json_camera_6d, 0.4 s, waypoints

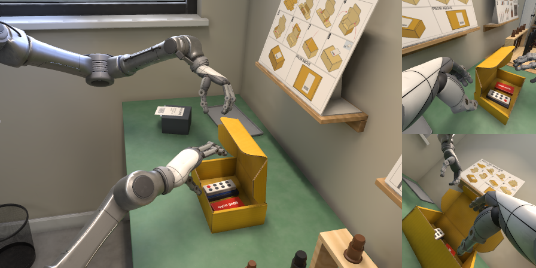R 11 105 895, 56 40 73, 46 -88 13, 102, tips 10 -2 135, 25 116 133, 6 117 135, -12 119 130. L 45 -80 1072, -5 100 3, -96 -5 29, 44, tips 14 -21 134, 25 -81 136, 7 -81 135, -11 -81 131. Base. Camera 1495, 3 -86 -51
{"right": {"position": [0.011, 0.105, 0.895], "rotation": [-0.692, -0.263, 0.673, 0.460, -0.879, 0.129], "gripper": 0.102, "thumb": [0.010, -0.002, 0.135], "index": [0.025, 0.116, 0.133], "middle": [0.006, 0.117, 0.135], "ring": [-0.012, 0.119, 0.130]}, "left": {"position": [0.045, -0.080, 1.072], "rotation": [-0.287, 0.012, -0.958, -0.957, -0.053, 0.286], "gripper": 0.044, "thumb": [0.014, -0.021, 0.134], "index": [0.025, -0.081, 0.136], "middle": [0.007, -0.081, 0.135], "ring": [-0.011, -0.081, 0.131]}, "base": [0.000, 0.000, 0.000]}

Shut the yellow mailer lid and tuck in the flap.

{"right": {"position": [0.020, 0.104, 0.887], "rotation": [-0.709, -0.285, 0.646, 0.481, -0.865, 0.146], "gripper": 0.096, "thumb": [0.010, -0.004, 0.133], "index": [0.025, 0.104, 0.135], "middle": [0.006, 0.107, 0.135], "ring": [-0.011, 0.108, 0.132]}, "left": {"position": [0.048, -0.077, 1.072], "rotation": [-0.287, 0.011, -0.958, -0.957, -0.054, 0.286], "gripper": 0.044, "thumb": [0.014, -0.021, 0.134], "index": [0.025, -0.081, 0.136], "middle": [0.007, -0.081, 0.135], "ring": [-0.011, -0.081, 0.131]}, "base": [0.000, 0.000, 0.000]}
